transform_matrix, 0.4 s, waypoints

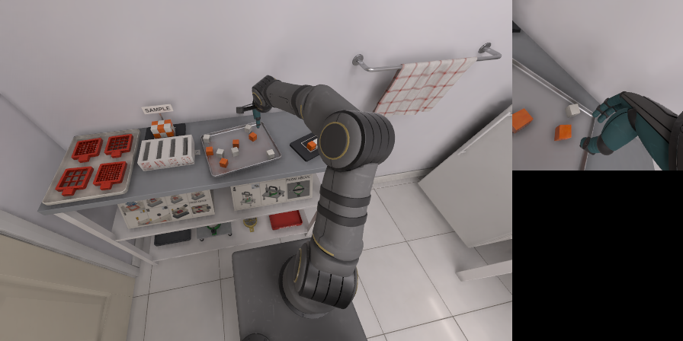R 603 33 92, -1 0 -100, 100 -8 -1, 38, tips 12 14 104, 18 64 105, 3 64 105. Base. Camera 12 146 595, 58 -11 -81, -18 -98 0
matrix: 0.079 0.997 -0.006 0.603 0.997 -0.079 0.002 0.033 0.002 -0.006 -1.000 0.092; gripper: 0.038; thumb: 0.012 0.014 0.104; index: 0.018 0.064 0.105; middle: 0.003 0.064 0.105
base: 0.000 0.000 0.000

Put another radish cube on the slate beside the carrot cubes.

matrix: 0.401 0.916 0.001 0.535 0.916 -0.401 -0.002 0.189 -0.001 0.002 -1.000 0.064; thumb: 0.013 0.014 0.104
